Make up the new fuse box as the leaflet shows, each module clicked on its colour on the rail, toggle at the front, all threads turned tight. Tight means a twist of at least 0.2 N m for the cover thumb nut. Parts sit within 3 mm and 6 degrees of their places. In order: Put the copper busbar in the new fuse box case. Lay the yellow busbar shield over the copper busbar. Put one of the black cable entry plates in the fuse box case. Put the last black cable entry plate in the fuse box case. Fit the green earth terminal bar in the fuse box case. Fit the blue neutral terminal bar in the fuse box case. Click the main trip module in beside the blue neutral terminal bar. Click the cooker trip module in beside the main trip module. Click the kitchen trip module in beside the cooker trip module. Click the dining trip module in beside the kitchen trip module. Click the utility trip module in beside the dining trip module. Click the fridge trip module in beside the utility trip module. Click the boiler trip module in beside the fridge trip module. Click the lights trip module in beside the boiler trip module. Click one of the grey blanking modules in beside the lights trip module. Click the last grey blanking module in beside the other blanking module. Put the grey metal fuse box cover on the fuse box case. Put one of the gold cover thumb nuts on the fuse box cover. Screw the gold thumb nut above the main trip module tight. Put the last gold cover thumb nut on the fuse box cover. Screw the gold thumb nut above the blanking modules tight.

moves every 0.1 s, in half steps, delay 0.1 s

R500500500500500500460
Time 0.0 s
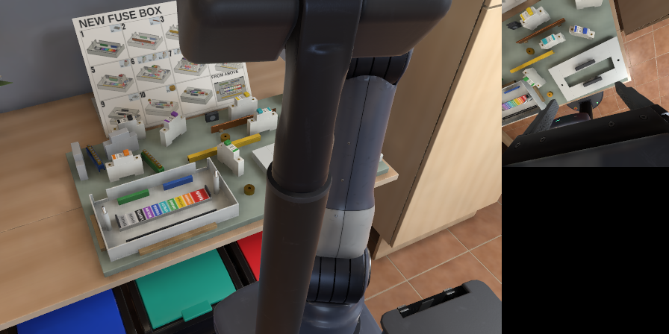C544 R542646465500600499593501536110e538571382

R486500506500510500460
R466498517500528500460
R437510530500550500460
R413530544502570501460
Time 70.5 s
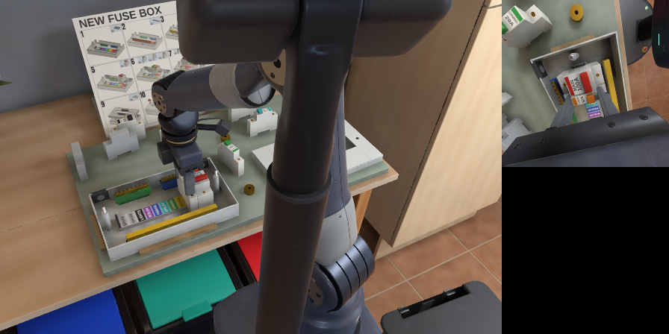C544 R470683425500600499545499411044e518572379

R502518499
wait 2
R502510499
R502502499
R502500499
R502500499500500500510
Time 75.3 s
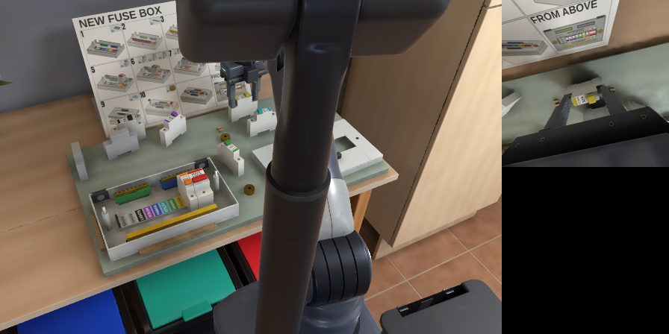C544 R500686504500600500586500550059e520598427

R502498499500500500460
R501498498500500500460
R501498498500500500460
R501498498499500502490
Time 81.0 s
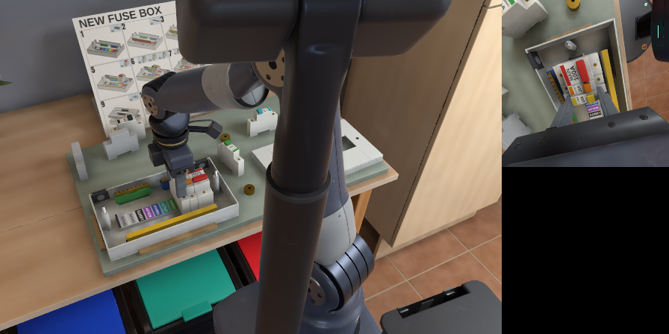C544 R466683423500600499545499411044e517573379

R502526501
R502520501
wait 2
R502510501
R502502499501500498500
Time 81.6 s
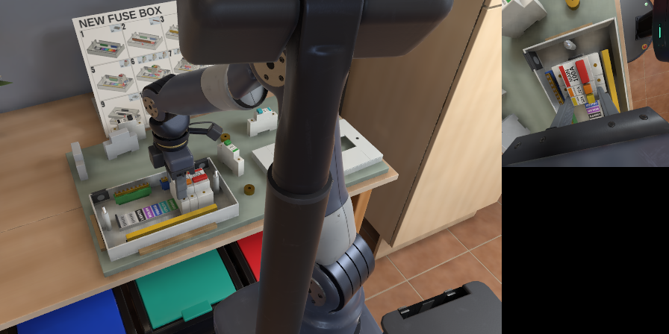C544 R466684423500600499545499411044e516573380

R502500499
R502500499500500500510
R502500499500500500509
hold
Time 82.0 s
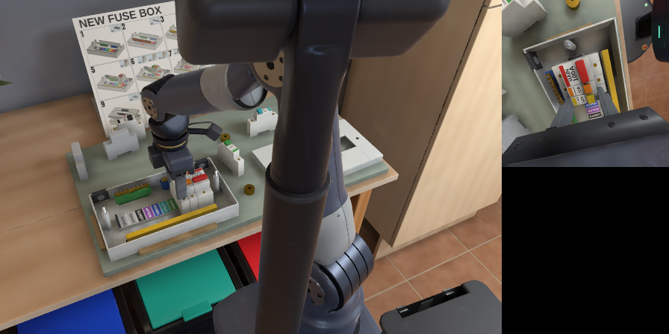C544 R466684423500600499545499410047e516573379

hold
R502496501
R502484501
R503466503
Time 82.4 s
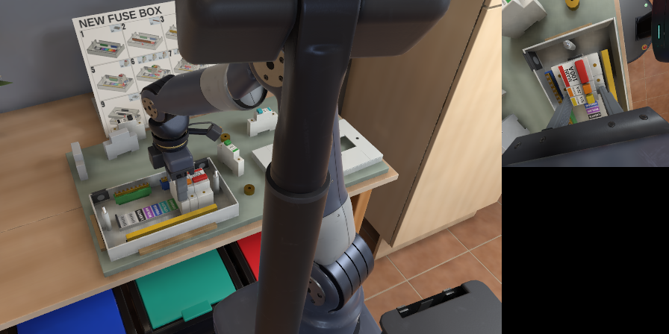C544 R466684423501600499545499411053e516573379

R511446512500498500500
R524436526500494500500
R543452552500488500500
R563476576500484500506
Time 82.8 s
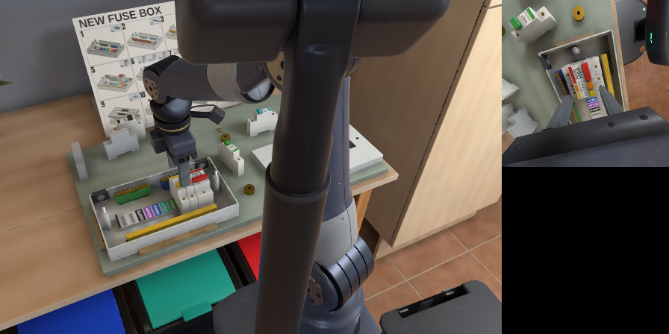C544 R469673426500600499547499412053e521571376

R573494587500482500500
R575504588500480500500
R570514582501482498500
R564520575502484499500
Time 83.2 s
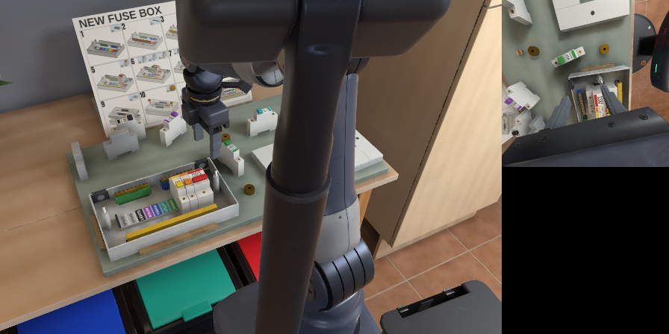C544 R483671443500600499558499419059e524572381

R549524556502488499500
R530524534502492501500
R513516514
R505506504
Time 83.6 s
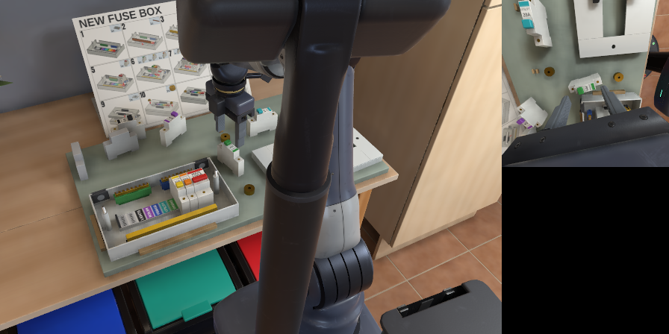C544 R493675455500600499565499424059e524574389

hold
hold
R501524498
R501546498
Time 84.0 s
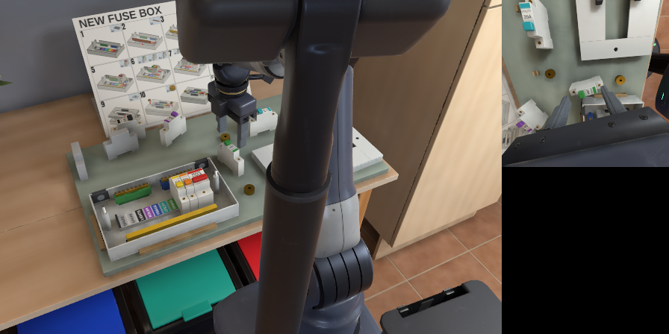C544 R494677456500600500566500425059e524574390

R502546501
R502530501
R502514499
hold
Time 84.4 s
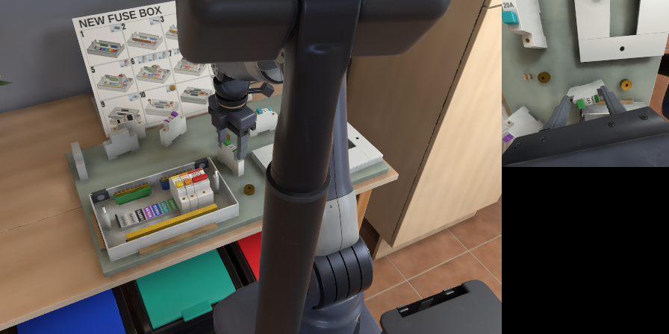C544 R494685456500600500566500424059e522576394

hold
R500500500500500500460
R500500500500500500460
R500500500500500500460
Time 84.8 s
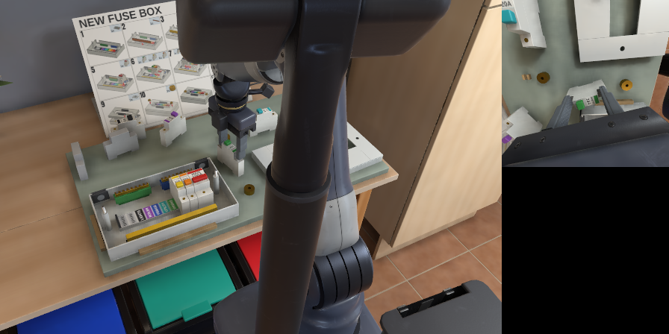C544 R494686456500600500566500424049e522576394

R502498501500500500460
R502498501500500500490
R502498499500500500490
R501498498500500500490
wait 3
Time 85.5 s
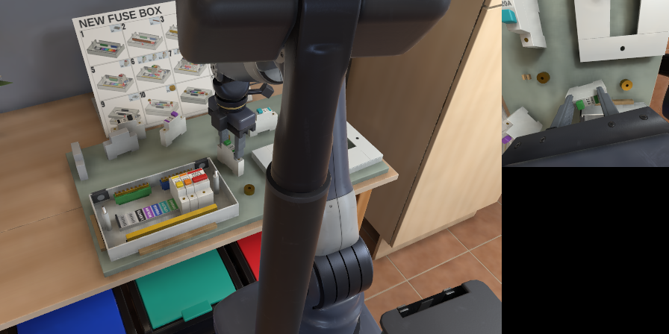C544 R494686456500600500566499424044e522576394

hold
R502478499
R501454498500498500500
R495424490500484500500
R487406482500464500500
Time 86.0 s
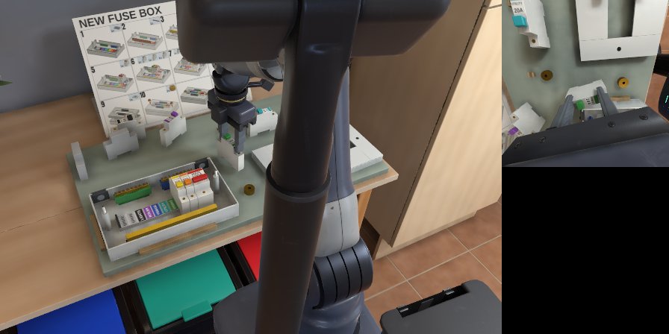C544 R494679456500600499567499426044e523575392

R475416470500434500500
R465440461498410499500
R461458455498398499500
R461466455500396500500
